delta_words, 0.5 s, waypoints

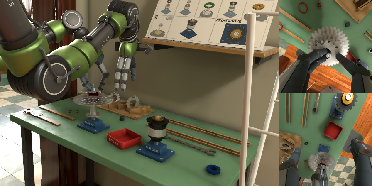R -30 235 936, 0 100 0, -27 0 -96, 126, tips 0 -75 146, 12 74 147, -12 74 147. L -166 276 1004, 0 100 0, 99 0 -10, 23, tips 0 36 146, 12 -4 147, -12 -4 147. Base. Camera 435, 1 28 96, 100 -5 0

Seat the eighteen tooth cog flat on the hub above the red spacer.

R right 0 tipaway 0i500500500m500500500 L down 1 tipaway 0 close 18t500495499i500503498m500504498 B500500500
